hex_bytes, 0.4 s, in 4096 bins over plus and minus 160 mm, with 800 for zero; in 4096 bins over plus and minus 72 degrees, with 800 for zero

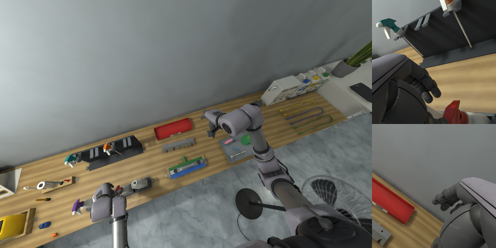R 114 565 299, 0 100 0, -35 0 94, 96, tips 15 -12 123, 26 105 124, 5 106 125, -16 106 122, -40 102 103. L -432 838 9, 1 100 0, 79 -1 -62, 31, tips 15 -24 124, 22 -70 125, 5 -70 126, -11 -40 66, -27 -37 60. Base. Camera 1040, 0 88 48, 100 0 0

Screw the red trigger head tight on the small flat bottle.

8008008008008008000008008008008008008008008008008008008008008008007FD8358077FF80A339AB2800800800800800800800800800800800800800800800800800800
